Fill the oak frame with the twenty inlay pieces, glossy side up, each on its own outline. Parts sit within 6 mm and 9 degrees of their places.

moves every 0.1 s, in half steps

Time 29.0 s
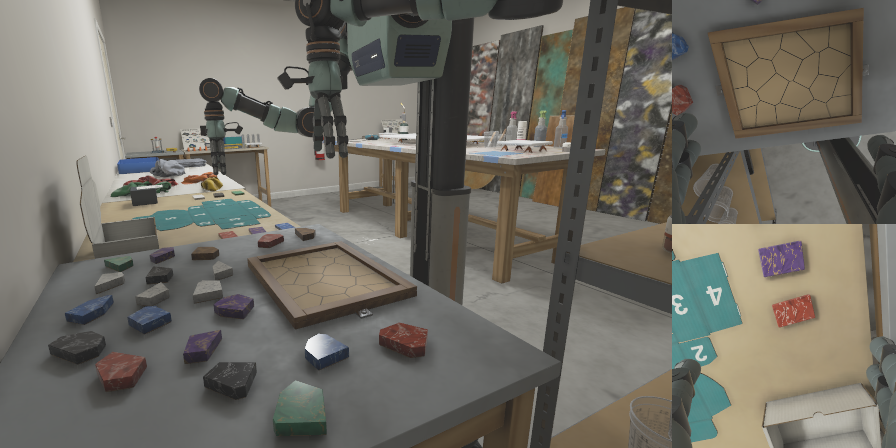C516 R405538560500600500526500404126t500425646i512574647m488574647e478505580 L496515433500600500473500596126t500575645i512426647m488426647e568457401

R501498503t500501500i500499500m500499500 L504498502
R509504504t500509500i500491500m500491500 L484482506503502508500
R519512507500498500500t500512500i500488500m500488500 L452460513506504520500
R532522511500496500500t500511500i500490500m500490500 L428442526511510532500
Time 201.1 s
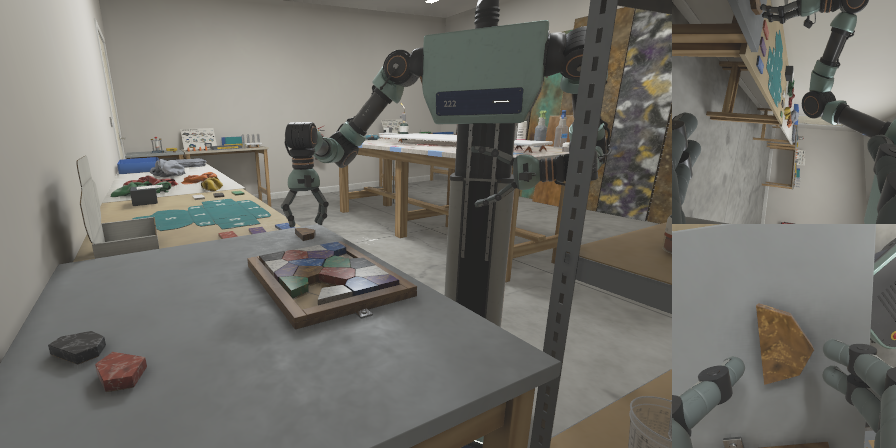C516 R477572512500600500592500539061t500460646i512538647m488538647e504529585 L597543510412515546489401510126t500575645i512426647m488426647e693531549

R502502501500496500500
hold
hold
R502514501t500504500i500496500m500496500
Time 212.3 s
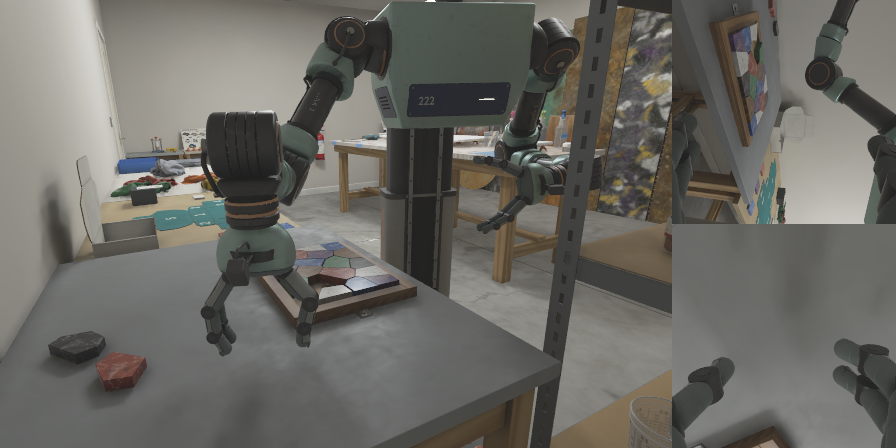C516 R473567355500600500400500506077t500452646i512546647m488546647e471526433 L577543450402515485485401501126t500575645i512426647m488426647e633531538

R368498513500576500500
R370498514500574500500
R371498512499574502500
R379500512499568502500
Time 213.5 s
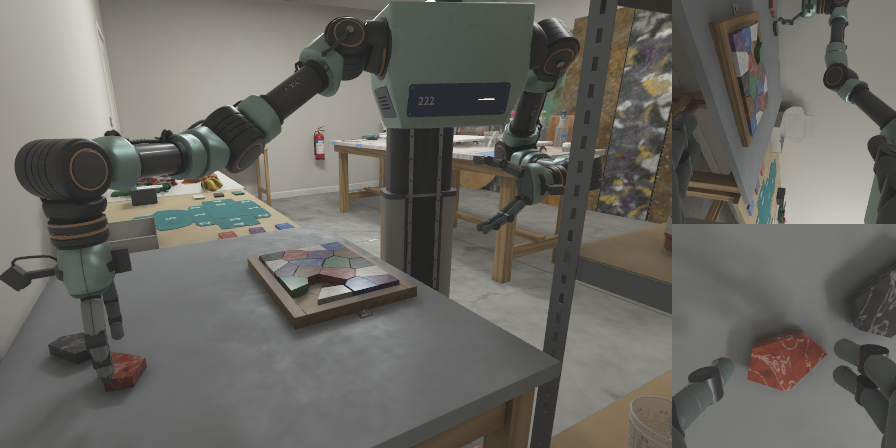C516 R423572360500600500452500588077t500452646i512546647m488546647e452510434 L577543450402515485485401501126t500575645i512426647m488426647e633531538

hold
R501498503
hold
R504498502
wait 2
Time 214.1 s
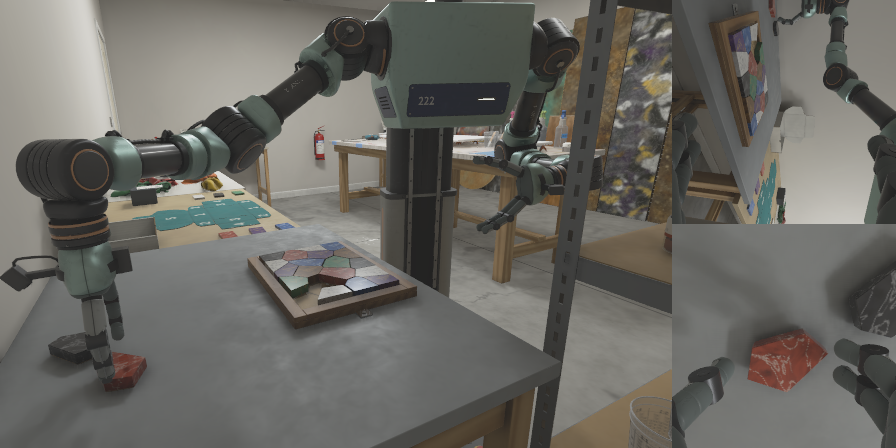C516 R424573359500600500452500588077t500452646i512546647m488546647e452511434 L577543450402515485485401501126t500575645i512426647m488426647e633531538

hold
R503512504t500505500i500495500m500495500
R503526504
R503526504i500495500m500495500
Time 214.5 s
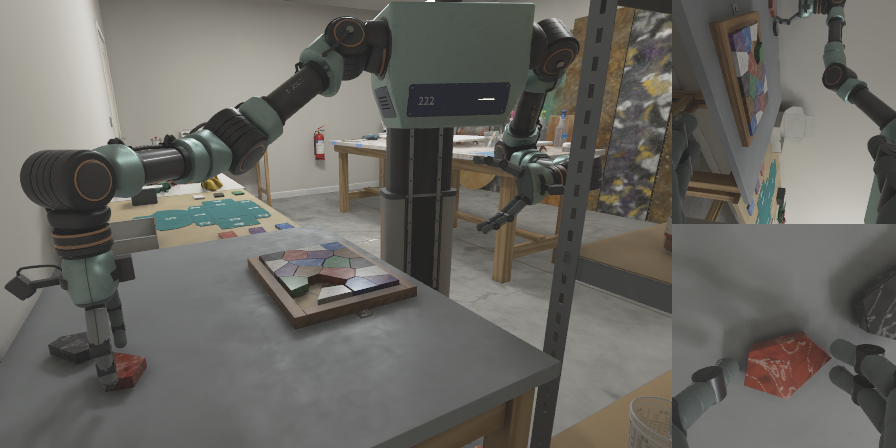C516 R424576360500600500452500588069t500456646i512543647m488543647e453511434 L577543450402515485485401501126t500575645i512426647m488426647e633531538

R501516503t500504500i500495500m500495500
R501506503t500504500i500495500m500495500
Rt500504500i500495500m500495500
R503498504500502500500t500505500i500495500m500495500
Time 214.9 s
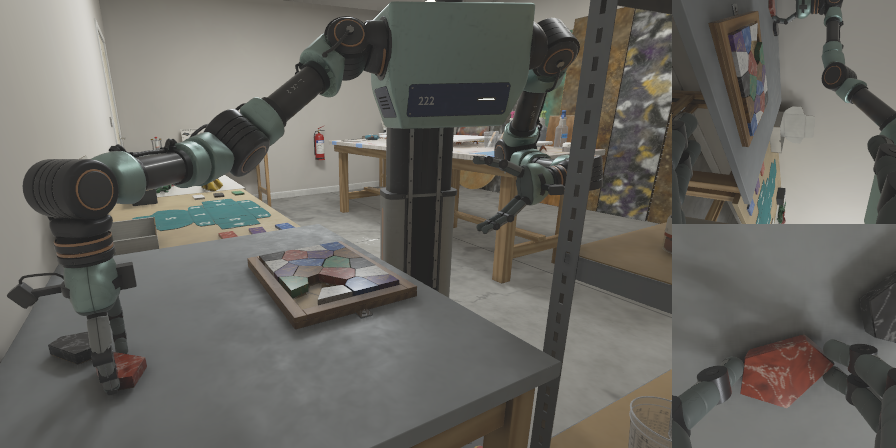C516 R424578360500600500452500588061t500460646i512538647m488538647e454512433 L577543450402515485485401501126t500575645i512426647m488426647e633531538

Rt500505500i500495500m500495500
Rt500501500i500499500m500499500
R502494501t500504499i500497499m500497499
R502484501t500508498i500494499m500494499
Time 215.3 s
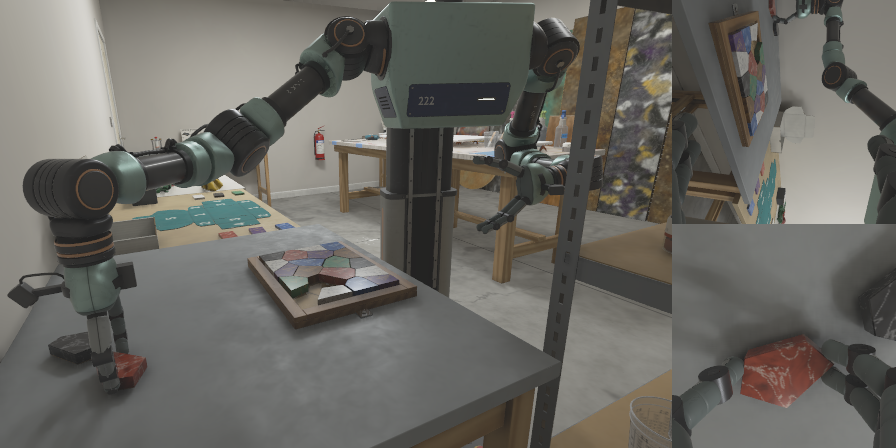C516 R424578360500600500453500588059t500461646i512537646m488537646e454512433 L577543450402515485485401501126t500575645i512426647m488426647e633531538

R503470504500496500500t500511498i500492499m500492499
R511458510500480500500m500493499
R523450517500460500500t500511499i500491499m500491499
R546458535500442500500
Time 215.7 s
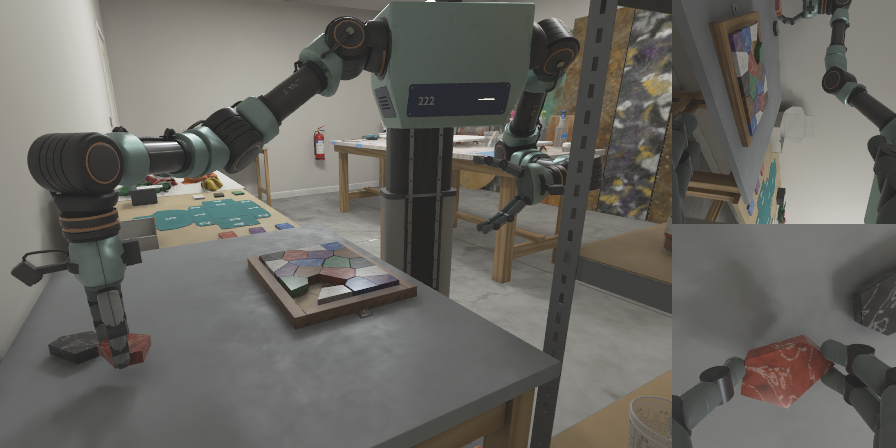C516 R427570362500600500436500577057t500462645i512536646m488536646e450511437 L577543450402515485485401501126t500575645i512426647m488426647e633531538

R567470549500428500500
R585484560500418500500
R593492566500408500500
R595498567501408498500
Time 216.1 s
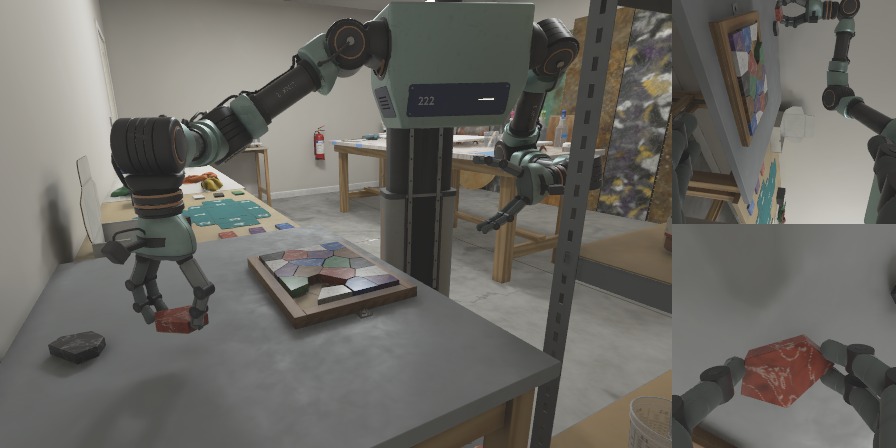C516 R444567374499600500404499527057t500462646i512536646m488536646e442509452 L577543450402515485485401501126t500575645i512426647m488426647e633531538

R596498568501406498500
R593496566501408498500
R595498567501408498500
R594498564501408498500
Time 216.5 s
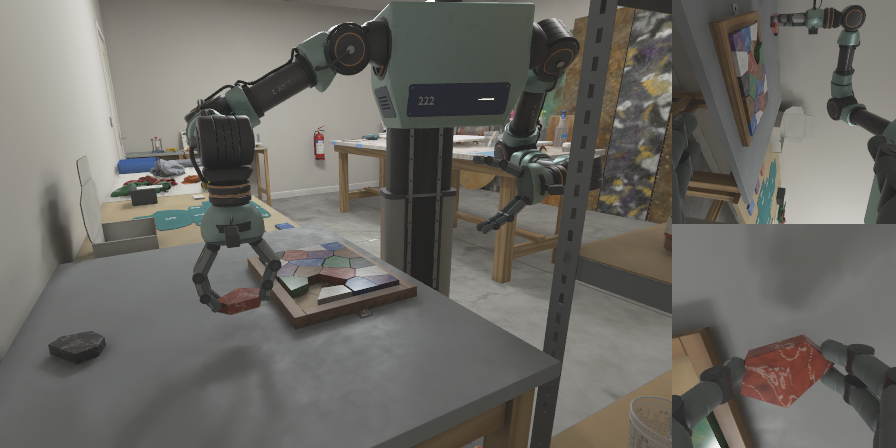C516 R464567388499600500407499462057t500462646i512536646m488536646e436503461 L577543450402515485485401501126t500575645i512426647m488426647e633531538

R592498563501410498500
R586498561501416498500
R582500556501422498500
R566502547501434498500
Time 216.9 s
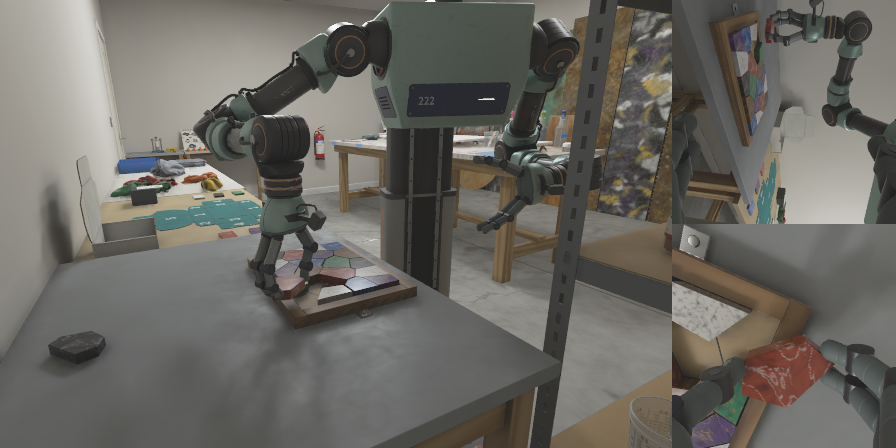C516 R481567400500600499444499417057t500462646i512536646m488536646e438508466 L577543450402515485485401501126t500575645i512426647m488426647e633531538

R554504536501446498500
R535506523502464501500
R522508515502478501500
R510504507501490498500
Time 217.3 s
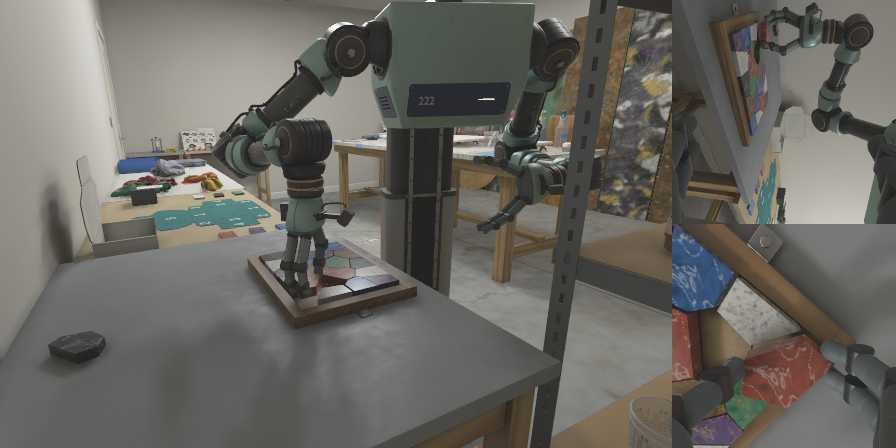C516 R487569404500600500466500406057t500462646i512536646m488536646e445519471 L577543450402515485485401501126t500575645i512426647m488426647e633531538

R503502504501496498500
hold
R502498501
hold
R502498501
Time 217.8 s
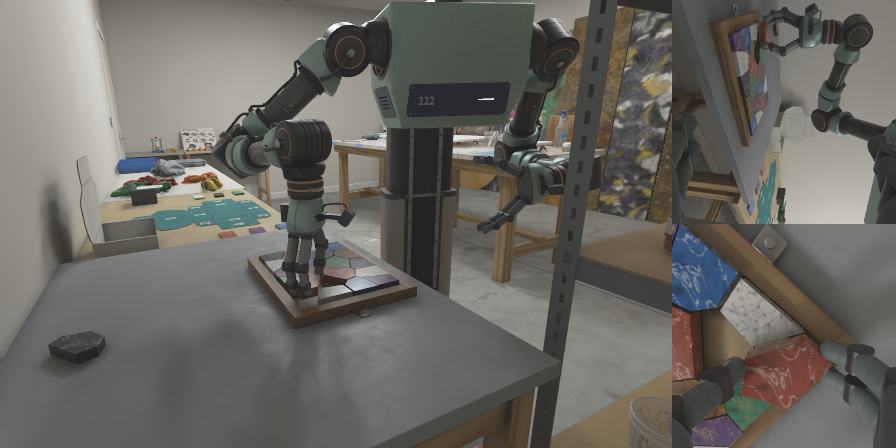C516 R487569404500600500466501406057t500462646i512536646m488536646e445519471 L577543450402515485485401501126t500575645i512426647m488426647e633531538

R500502500
R500506500499502502500
R500510500
R499510502
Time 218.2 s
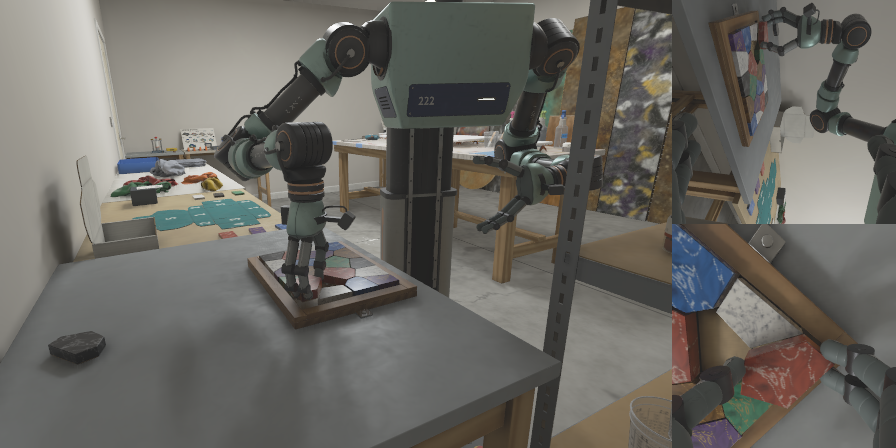C516 R487571404500600500465500406057t500462646i512536646m488536646e447521471 L577543450402515485485401501126t500575645i512426647m488426647e633531538

R501508503
R502504501
R502506501
R502508501
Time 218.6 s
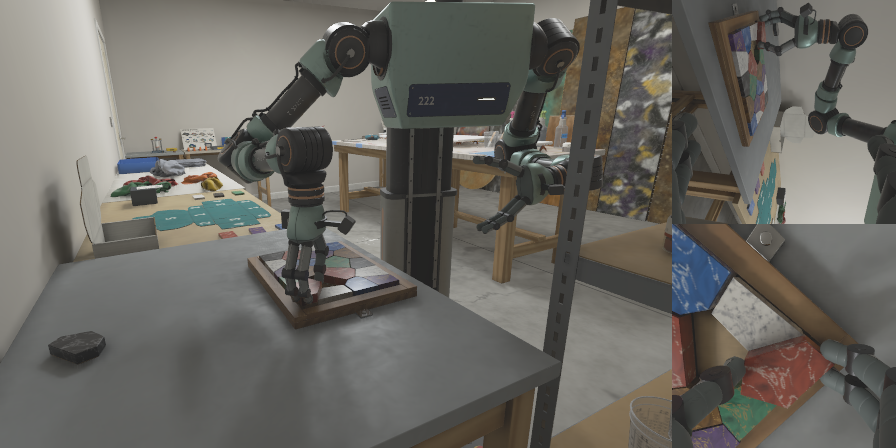C516 R487572404500600500465500406057t500462646i512536646m488536646e448522472 L577543450402515485485401501126t500575645i512426647m488426647e633531538

R501510503
R501508503
hold
R502500501
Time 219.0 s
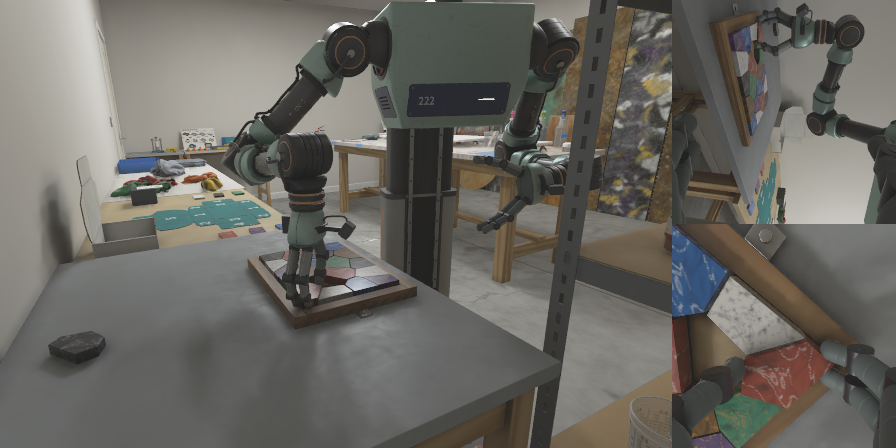C516 R487574404500600500465500406057t500462646i512536646m488536646e450524473 L577543450402515485485401501126t500575645i512426647m488426647e633531538

hold
hold
R502500501t500508499i500494500m500494500
Rt500503500i500498500m500498500
Rt500499500i500501500m500501500
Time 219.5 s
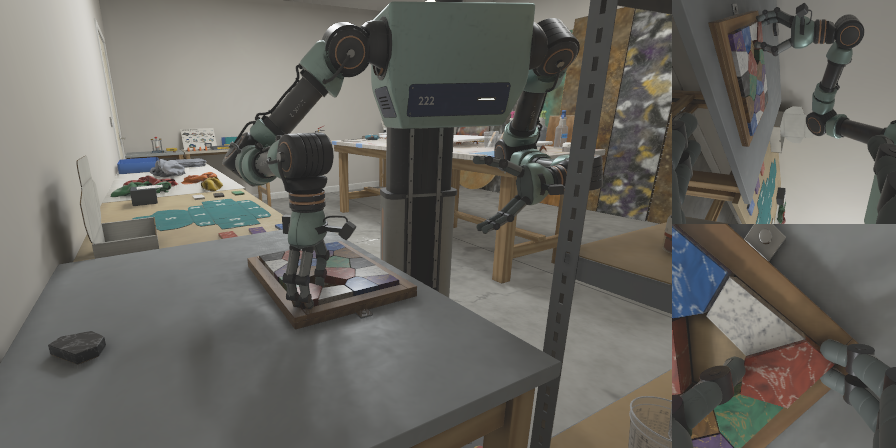C516 R488574404500600500465500406057t500462646i512536647m488536647e450524473 L577543451402515485485401501126t500575645i512426647m488426647e633531538

R499498502t500498500i500502500m500502500
R499488502t500497500i500504500m500504500
R498476499t500496500i500504500m500504500
R483466490t500497500i500504500
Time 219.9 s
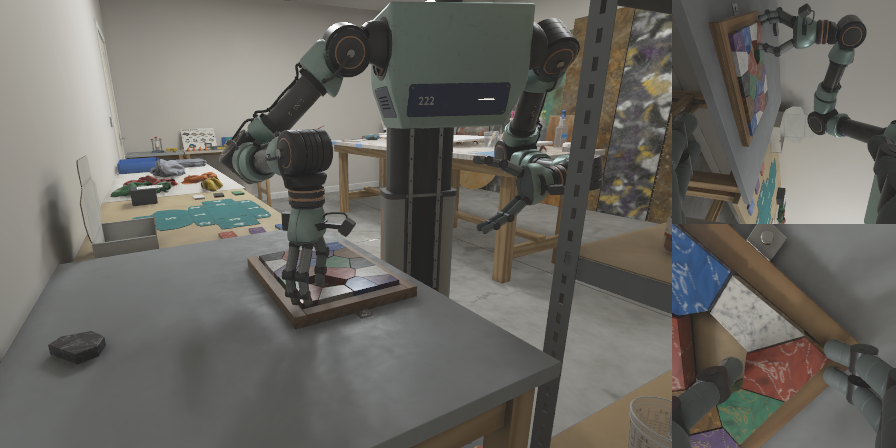C516 R487572404500600500465500406064t500458646i512539647m488539647e448522472 L577543450402515485485401501126t500575645i512426647m488426647e633531538

R462466478m500502500
R435476465500502500500
R411486454500504500500m500501500
R392494447500506500500
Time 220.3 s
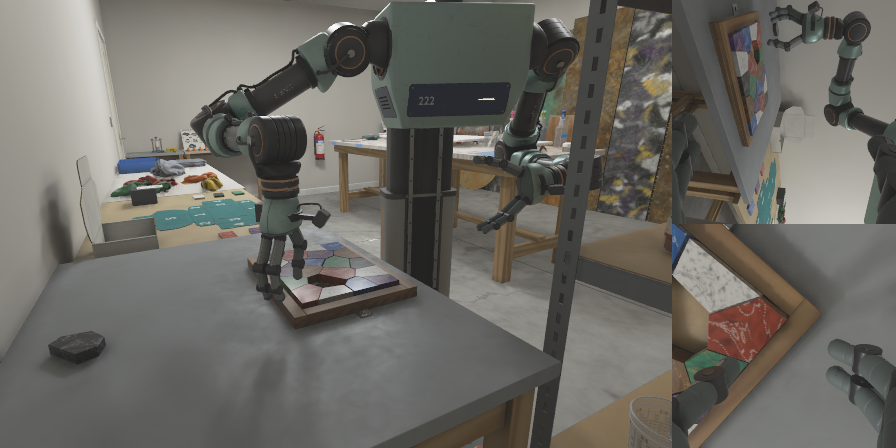C516 R475567397499600500464500407067t500457646i512542647m488541647e435503465 L577543450402515485485401501126t500575645i512426647m488426647e633531538

R384496445
R384498450498504499500
R380496454498504499500
R382496460498504499500
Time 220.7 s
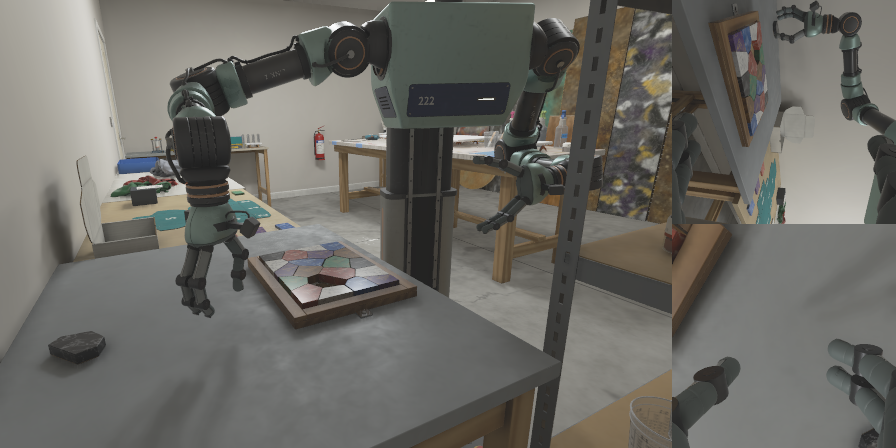C516 R450567387500600500461500408068t500457646i512542647m488541647e430488461 L577543450402515485485401501126t500575645i512426647m488426647e633531538

R377496462499504502500
R374500467499504502500
R376500472499504502500
R384500478499504502500
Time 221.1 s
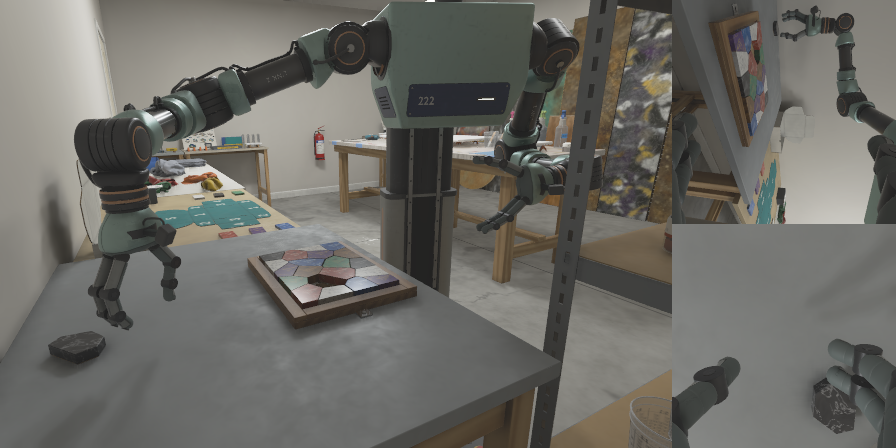C516 R424567379501600500459500409068t500457646i512542647m488541647e433495457 L577543450402515485485401501126t500575645i512426647m488426647e633531538

R391502482499504502500
R413510488
R434516491501502503500
R461520497
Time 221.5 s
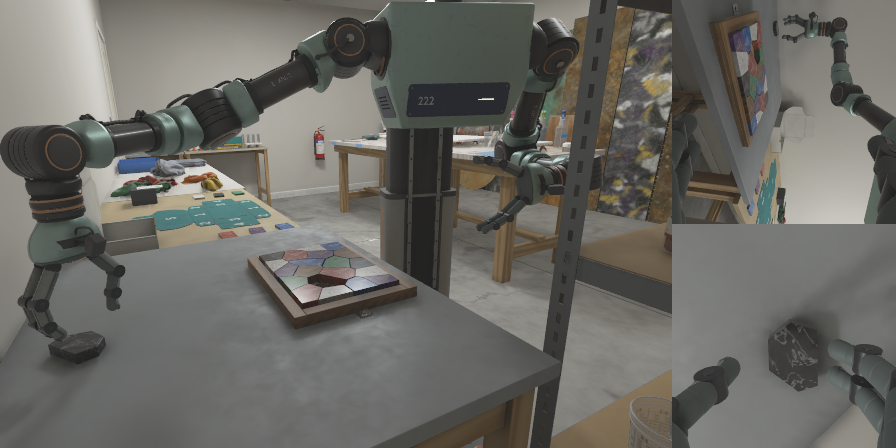C516 R405569376501600500456500410068t500457646i512542647m488541647e439501447 L577543450402515485485401501126t500575645i512426647m488426647e633531538

R483520499
R495512502
hold
hold
